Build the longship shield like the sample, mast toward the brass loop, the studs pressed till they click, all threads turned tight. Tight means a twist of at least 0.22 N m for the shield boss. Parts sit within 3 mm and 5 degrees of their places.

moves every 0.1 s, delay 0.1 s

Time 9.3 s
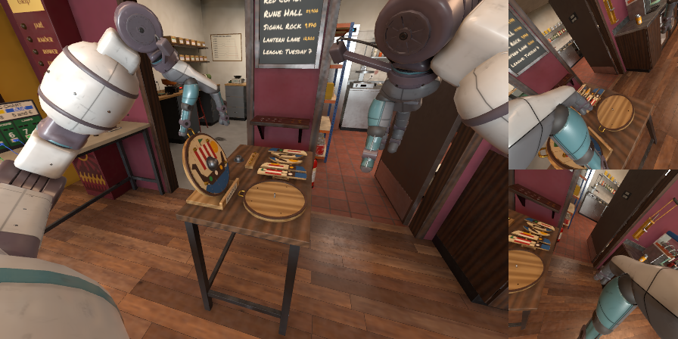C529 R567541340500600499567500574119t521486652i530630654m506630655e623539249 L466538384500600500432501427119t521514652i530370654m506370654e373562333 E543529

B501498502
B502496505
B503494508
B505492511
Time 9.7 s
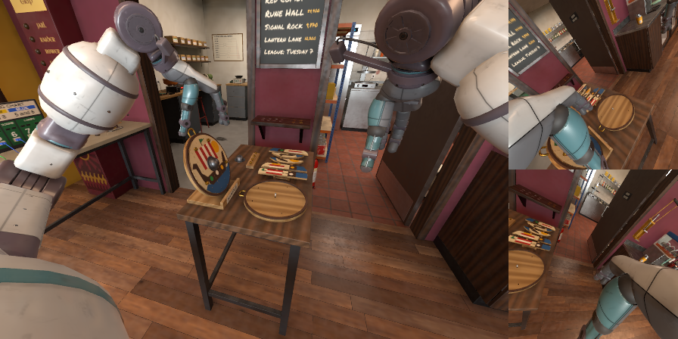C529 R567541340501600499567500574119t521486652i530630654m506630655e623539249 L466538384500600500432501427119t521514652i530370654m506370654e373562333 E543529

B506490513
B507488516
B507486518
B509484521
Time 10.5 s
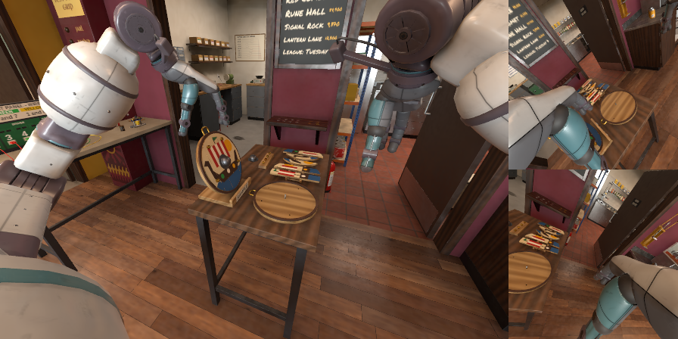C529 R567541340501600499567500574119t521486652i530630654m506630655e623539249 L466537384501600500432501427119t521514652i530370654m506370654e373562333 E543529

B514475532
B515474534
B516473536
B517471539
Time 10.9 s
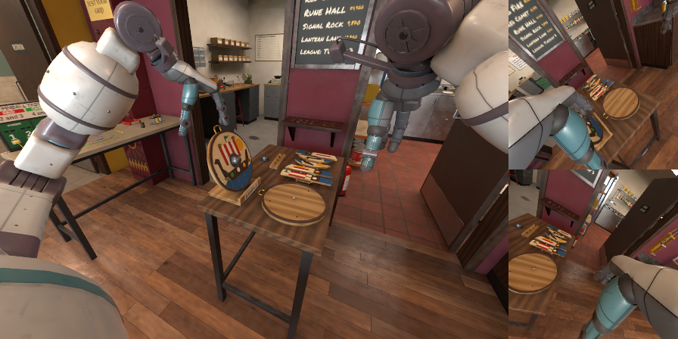C529 R567541340501600499567500574119t521486652i530630654m506630655e623539249 L466537384501600501432501427119t521514652i530370654m506370654e373562334 E543529

B518469540
B519468542
B520467543
B520466545
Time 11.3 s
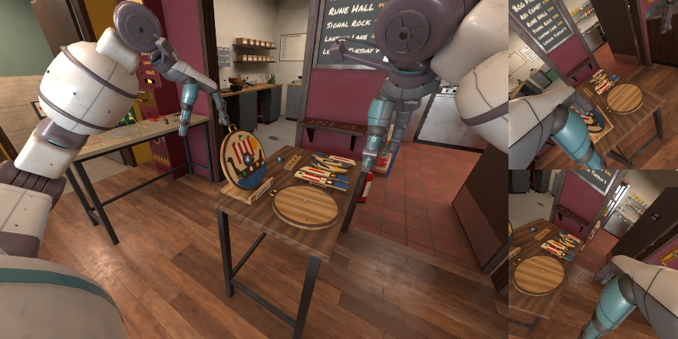C529 R567541340501600499567500574119t521486652i530630654m506630655e623539249 L466537384501600501432501427119t521514652i530370654m506370654e373562334 E543529

B521465547
B522464549
B522463550
B522462550
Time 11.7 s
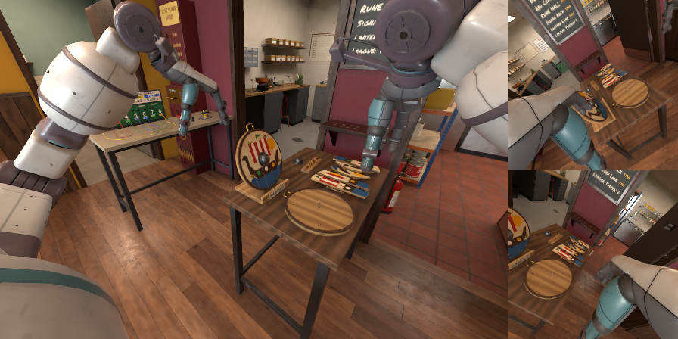C529 R567541340501600499567500574119t521486652i530630654m506630655e623538249 L466537384501600500432501427119t521514652i530370654m506370654e373562333 E543529

B523461551
B524460552
B525460554
B525459554
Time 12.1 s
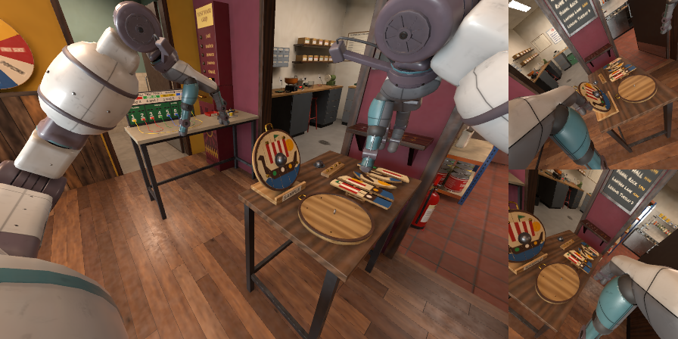C529 R567541340501600499567500574119t521486652i530630654m506630655e623539249 L466537384501600501432501427119t521514652i530370654m506370654e373562334 E543529

B525459555
B525458555
B525458555
B525458555
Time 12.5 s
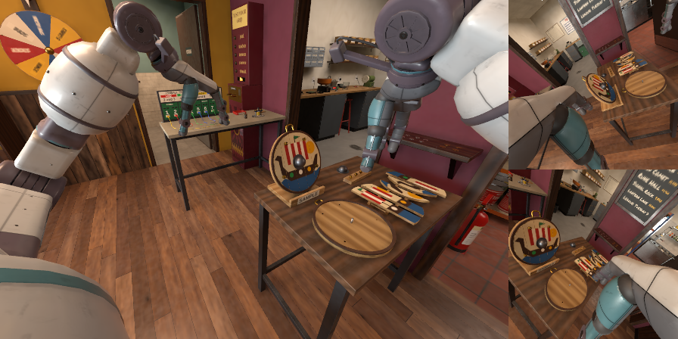C529 R567541340501600499567500574119t521486652i530630654m506630655e622538247 L466537384501600500432501427119t521514652i530370654m506370654e373562336 E543529

B525459556
B525458556
B525458556
B525458555
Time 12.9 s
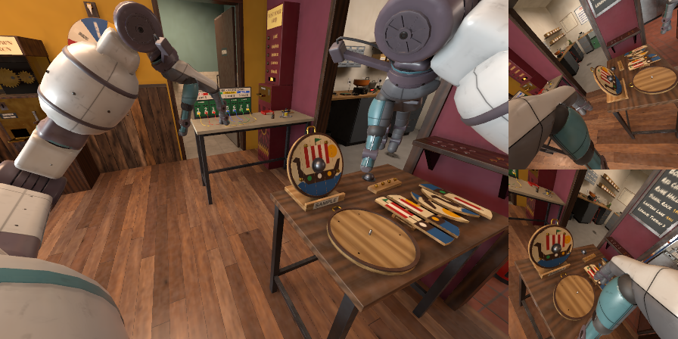C529 R567541340501600499567500574119t521486652i530630654m506630655e623538249 L466537384501600500432501427119t521514652i530370654m506370654e373562333 E543529

B525459555
B525459554
B525460554
B524460553
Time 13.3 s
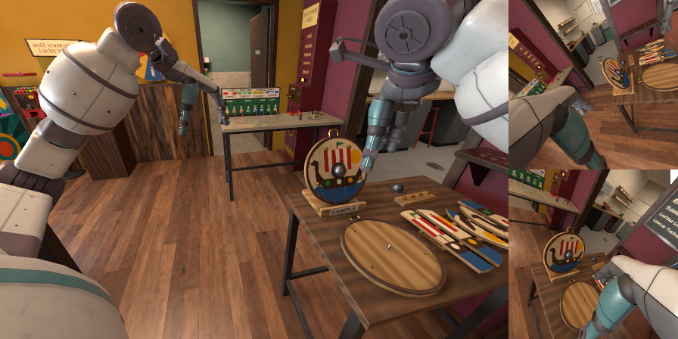C529 R567541340501600499567500574119t521486652i530630654m506630655e623538249 L466537384501600501432501427119t521514652i530370654m506370654e373562334 E543529

B523461552
B523462550
B523463549
B522463549
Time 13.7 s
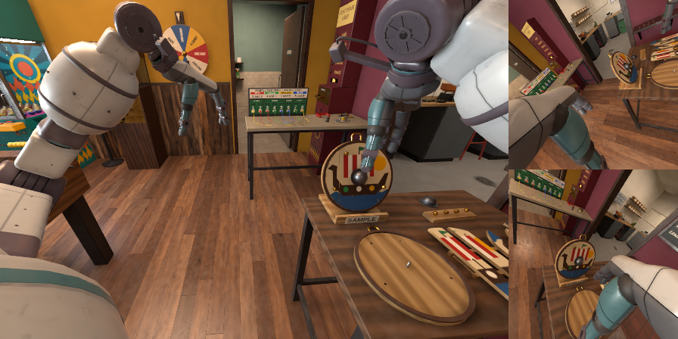C529 R567541340501600499567500574119t521486652i530630654m506630655e623538249 L466537384501600501432501427119t521514652i530370654m506370654e373562334 E543529

B521464548
B520465546
B520467544
B519468542
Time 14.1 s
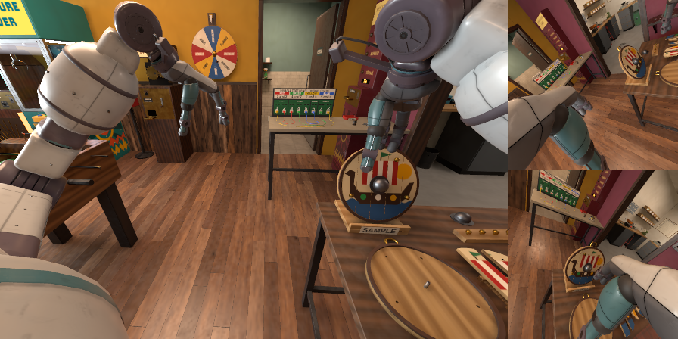C529 R567541340501600499567500574119t521486652i530630654m506630655e623539249 L466537384501600501432501427119t521514652i530370654m506370654e373562334 E543529

B518469540
B517470539
B517472537
B516474535
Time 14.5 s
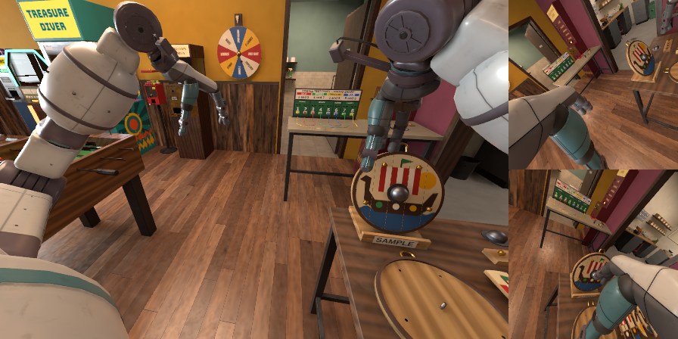C529 R567541340501600499567500574119t521486652i530630654m506630655e623538249 L466537384501600501432501427119t521514652i530370654m506370654e372562334 E543529

B514475533
B513477531
B512478528
B511480526
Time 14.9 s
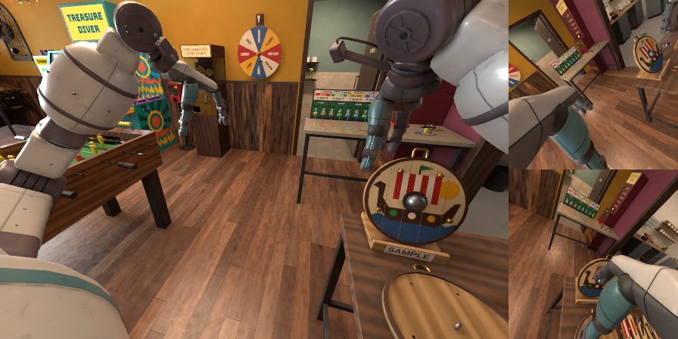C529 R567541340501600499567500574119t521486652i530630654m506630655e623538249 L466537384501600501432501427119t521514652i530370654m506370654e373562333 E543529

B510482524
B510484521
B508485518
B507487516
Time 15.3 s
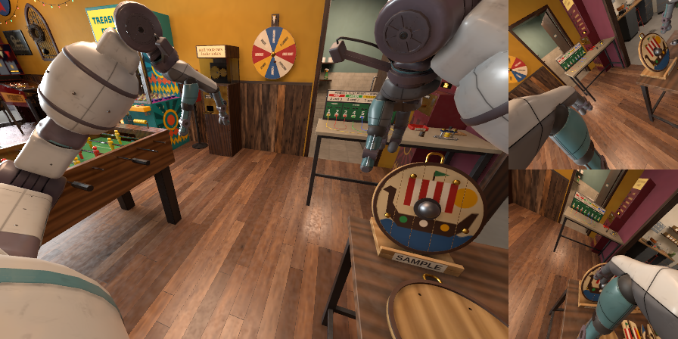C529 R567541340501600499567500574119t521486652i530630654m506630655e623538249 L466537384501600500432501427119t521514652i530370654m506370654e372562333 E543529

B506489514
B505492512
B503494509
B502496506
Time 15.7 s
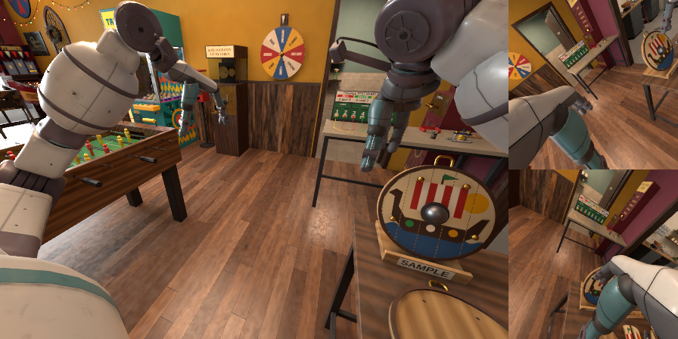C529 R567541340500600499567500574119t521486652i530630654m506630655e623538249 L466537384500600501432501427119t521514652i530370654m506370654e372562334 E543529

B502497503
hold
hold
hold
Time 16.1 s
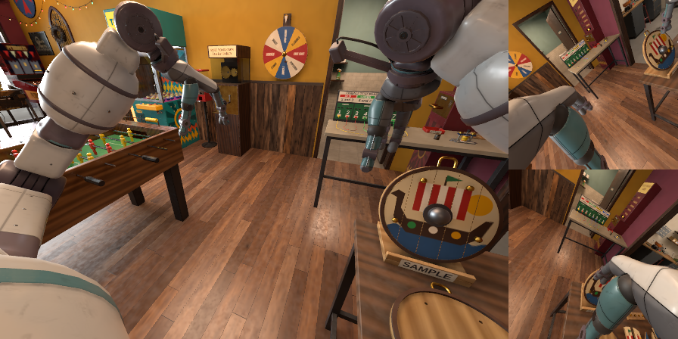C529 R567541340501600499567500574119t521486652i530630654m506630655e623538249 L466537384500600501432501427119t521514652i530370654m506370654e372562333 E543529

hold
E499500
E486502
E461507
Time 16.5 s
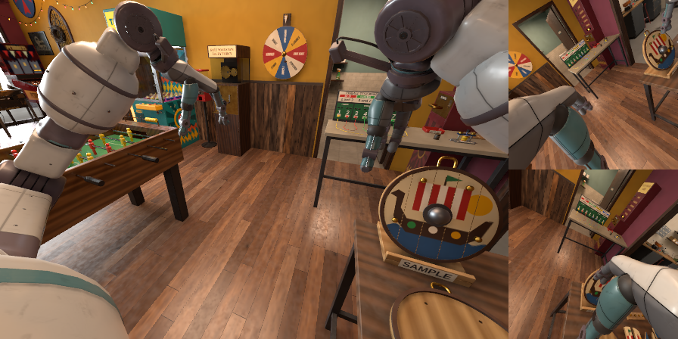C529 R566541340501600499567500574119t521486652i530630654m506630655e623538250 L465537383500600500433501426119t521514652i530370654m506370654e372562332 E542529

E427513
E394519
E368524
E353527
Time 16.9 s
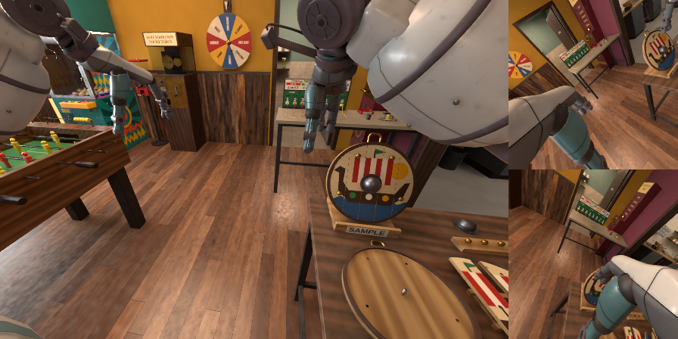C533 R520539356501600499536500593119t521486652i530630654m506630655e605537292 L409536360500600501464501407119t521514652i530370654m506370654e341560279 E521533

E350527
E359525
E381521
E413516
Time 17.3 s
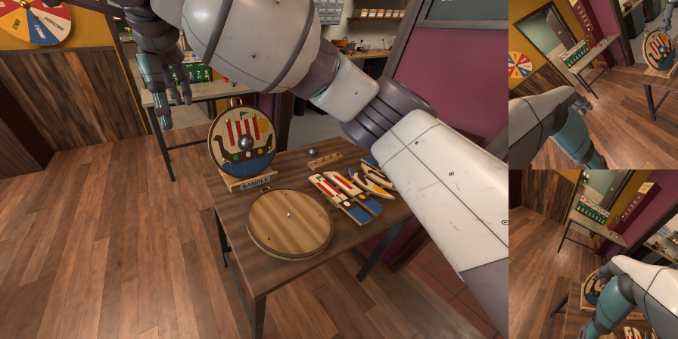C539 R441536344501600500477500597119t521486652i530630654m506630655e548534338 L348533285500600501522501403119t521514652i530370654m506370654e337557179 E487539

hold
hold
hold
hold
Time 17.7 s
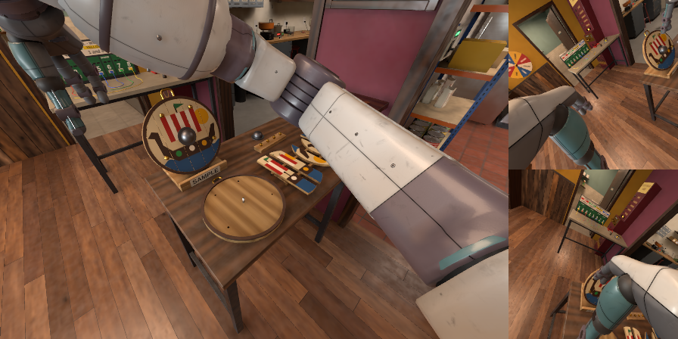C541 R422536332501600500461500592119t521486652i530630654m506630655e527533345 L340532258500600501539501408119t521514652i530370654m506370654e347556152 E477541

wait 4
Ri498500500m500488500
Ri495500500m500458491
Ri493500499m501433464
Ri494500499m503439445
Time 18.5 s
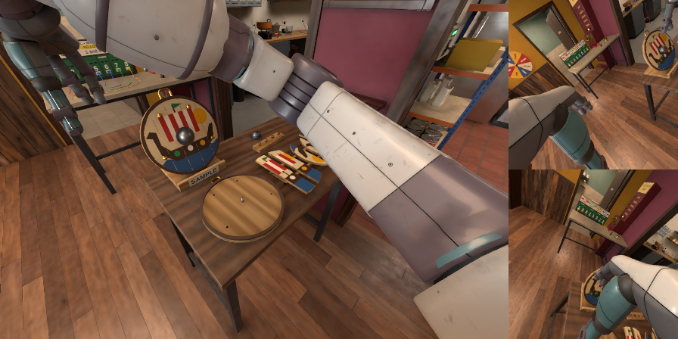C541 R421536332501600500460500592109t521486652i527629653m506603651e527533345 L340532258500600501539501408119t521514652i530370654m506370654e347556152 E477541

Rm501466453
Rm500490474
Rm501497491
Rm501500494
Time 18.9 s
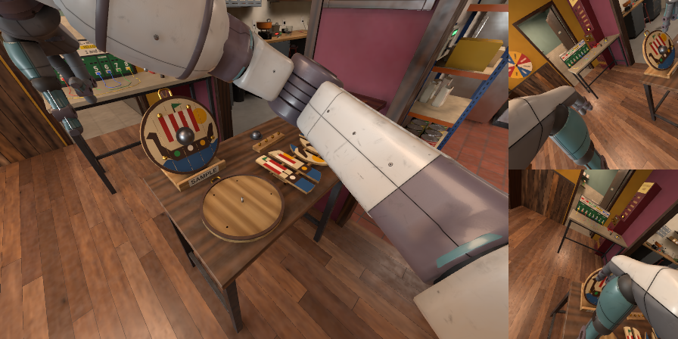C541 R421536332501600500460500592085t521486652i522629653m508555599e527533345 L340532258500600501539501408119t521514652i530370654m506370654e347556152 E477541

Rm501500496
hold
hold
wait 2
R510506507500503500500t500503501i499490502e518491504 L506508509500504500500
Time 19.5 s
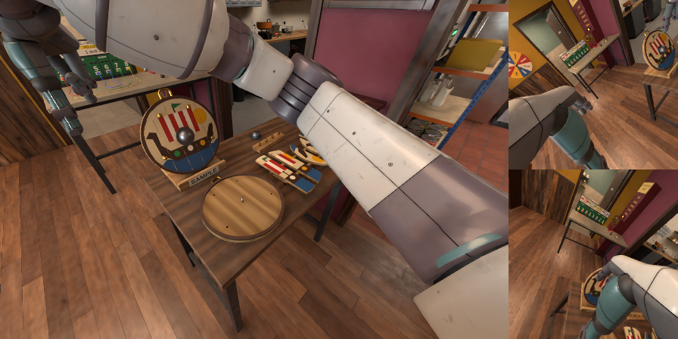C541 R421536332501600500460500592085t521486652i522629653m509554593e527533345 L340532258500600501539501408119t521514652i530370654m506370654e347556152 E477541

R522513515500505500500t500506501i499487502e537482507 L513517518500509500500
R535520524500508500500t500509501i500485501e554475508 L521526527500514500500
R541523528500510500500t500510500i500488500e558471505 L526529533500516500500
R544525530500511500500t500510500i500489500e561471502 L527532535500517500500
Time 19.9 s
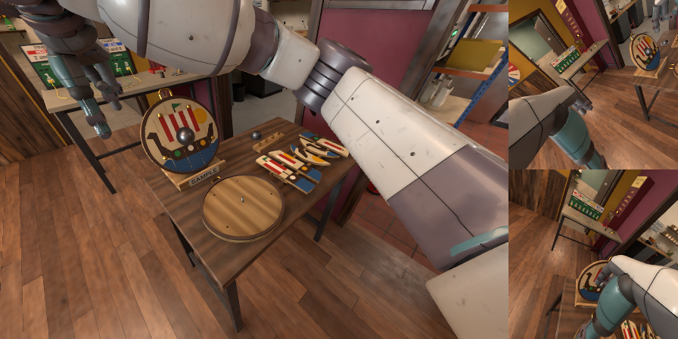C541 R433543340501600501470500595068t522495653i522613654m509554593e545524348 L347541268500600500523500403119t521514652i530370654m506370654e347555152 E477541

R542524529500510501500t500511500i500489497e557470498 L525531535501517500500
R538523526499509501500t500511500i501489491 L522529531501516499500
R532518522499508500500t500511500 L519524526501514499500
R529520520499507499500t500510495i501496492 L516523523501512500500
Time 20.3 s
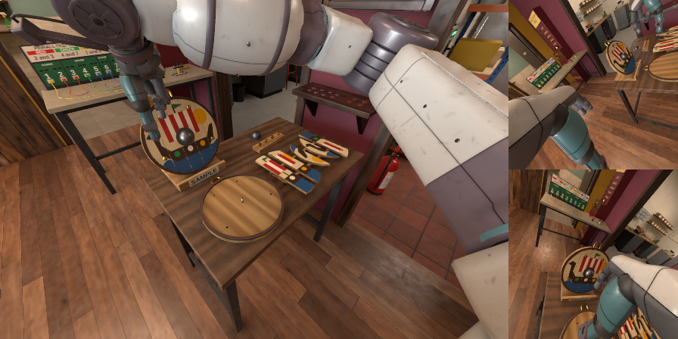C541 R449553351501600500483500599048t522508653i522598647m509554593e565519348 L356553281500600500500500400119t521514652i530370654m506370654e346543151 E477541

R527517520500507500500t501511487i501496492e528495498 L515522523501511500500e504433495
R528516519500507500500t502510488i500499499 L516520523501511499500e504437505
R528514517501507500500t501508499i501493495m500500498 L518521524501511499500e503447515
R529517519501507500500t500499501i501499497m499500500 L517521526501512500500
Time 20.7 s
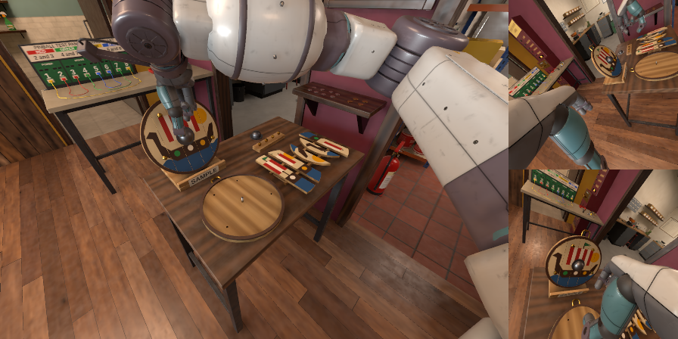C541 R459559358501600499492501600035t523520642i523596642m509554593e573518347 L362560289500600500486500401119t521514652i530370654m506370654e347521150 E477541

R531520523500508500500t500501495i500500498m500500501 L517524527501513500500
R533521524500508500500t500506495i500498502m500500499 L519526529501514499500
R534522524500508500500t500499497i500501500m500500501e528511494 L521527530501514499500
R536522524500508499500t500500499i500499499m500500501 L522528530501514499500e497483544
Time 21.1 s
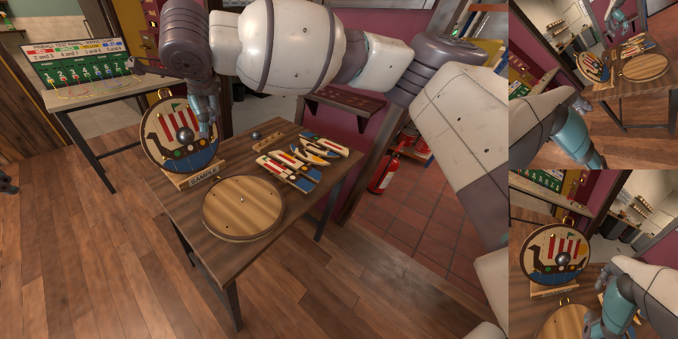C541 R474568368500600500504500600028t523524640i524592640m508554592e588525344 L371572301500600500465500406119t521514652i530370654m506370654e347501166 E477541

R538522526500509500500t500504499i501495497m500500498 L523528531501515500500
R540527527500510500500t500500497i500502500m501500500e529516492 L523533532500517500500
R541524529501511500500i500503499m501500500e531509490 L524530536501518500500
R543526529500511499500t500496498m500500501 L525534536501517499500
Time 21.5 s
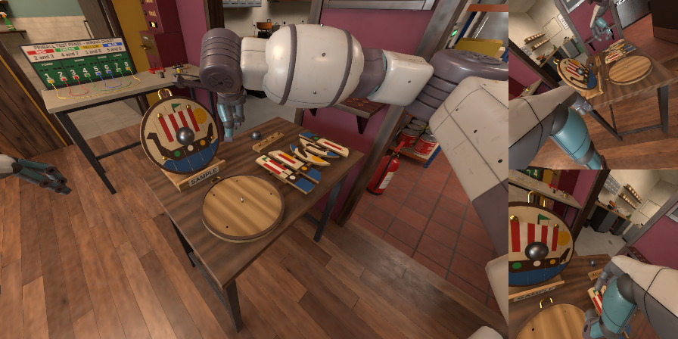C541 R488576378500600500516500599028t523525638i524591638m509554592e597529342 L379582313500600500447500415119t521514652i530370654m506370654e347498182 E477541

R543525530500511500500 L525533535501517499500
R543527529500510500500 L525532534500517500500
R543527529501510500500e526510488 L521526529500514500500
R544527529501511500500e522508489 L516520521501510500500
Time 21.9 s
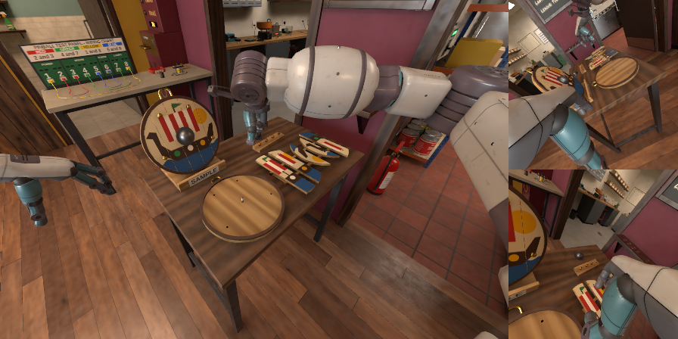C541 R508589391501600499533501595033t523522637i524595638m509554593e611535336 L390597328500600500427500432119t521514652i530370654m506370654e347503210 E477541

R544525529501511500500e521508489 L509511512501506500500
R544526528500511500500e518511490
R543524529501510500500e515510491
R543526529501510500500e513514492
